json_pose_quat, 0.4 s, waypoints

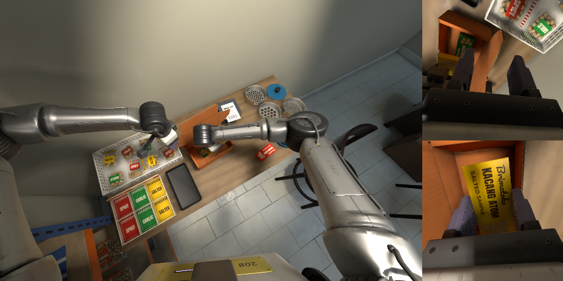R 461 -40 137, 19 -28 -94, -83 -56 0, 53. L 444 146 246, -1 1 -100, 74 67 0, 50. Base. Head -5 69. Camera 216 -4 795, 36 -3 -93, -8 -100 0
{"right": {"position": [0.461, -0.040, 0.137], "rotation": [0.083, 0.869, -0.464, 0.152], "gripper": 0.053}, "left": {"position": [0.444, 0.146, 0.246], "rotation": [0.006, -0.406, -0.914, -0.001], "gripper": 0.050}, "base": [0.000, 0.000, 0.000], "head": [-0.081, 1.197]}

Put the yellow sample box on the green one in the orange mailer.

{"right": {"position": [0.457, -0.018, 0.131], "rotation": [0.090, 0.847, -0.502, 0.148], "gripper": 0.050}, "left": {"position": [0.451, 0.154, 0.246], "rotation": [-0.001, -0.449, -0.894, 0.002]}}
